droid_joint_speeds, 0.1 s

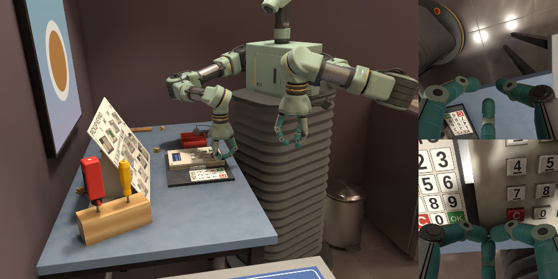R joints 78 4 -90 102 -138 112 32, 392 71 896, 0 0 -100, -87 -50 0, 6, tips 0 -10 132, 9 6 132, -9 6 132. L joints 82 78 -63 127 -130 134 81, 342 384 1048, 0 0 -100, 17 99 0, 25, tips 0 20 147, 18 -10 147, -18 -10 147. Torso joints 383. Base. Camera 1113 1091 1446, -51 -78 -35, -83 56 -4

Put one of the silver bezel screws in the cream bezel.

[0.00, 0.02, 0.00, 0.04, 0.00, 0.00, 0.02, 1.00, 0.000, 0.000, 0.000, 0.000, 0.000, 0.000, 0.000, 0.000, 0.000, 0.00, 0.00, 0.00, 0.00, 0.00, 0.00, 0.00, 0.82, 0.000, 0.000, 0.000, 0.000, 0.000, 0.000, 0.000, 0.000, 0.000, 0.000, 0.000, 0.000, 0.00]
